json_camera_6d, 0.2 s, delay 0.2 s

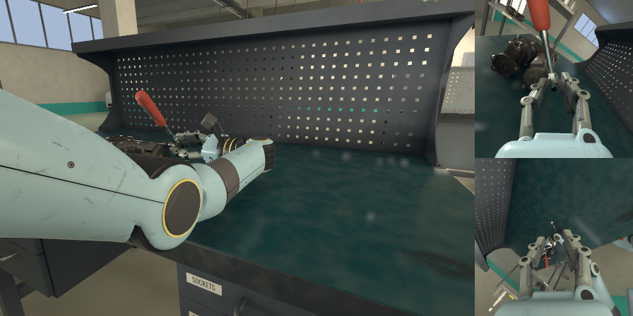R 291 -273 394, -24 73 65, 20 69 -70, 34. L -157 -33 638, -90 -11 42, 37 -71 60, 25. Head 26 16. Camera 214, 0 -96 -27
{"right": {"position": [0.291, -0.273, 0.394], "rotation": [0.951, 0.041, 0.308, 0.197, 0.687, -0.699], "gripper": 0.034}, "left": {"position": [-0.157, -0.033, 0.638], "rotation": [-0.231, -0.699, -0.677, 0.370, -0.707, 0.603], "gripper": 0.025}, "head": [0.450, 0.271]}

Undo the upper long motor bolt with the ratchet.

{"right": {"position": [0.291, -0.273, 0.393], "rotation": [0.951, 0.040, 0.308, 0.197, 0.688, -0.699], "gripper": 0.034}, "left": {"position": [-0.158, -0.034, 0.637], "rotation": [-0.427, 0.091, -0.900, 0.062, -0.990, -0.130], "gripper": 0.016}, "head": [0.450, 0.272]}
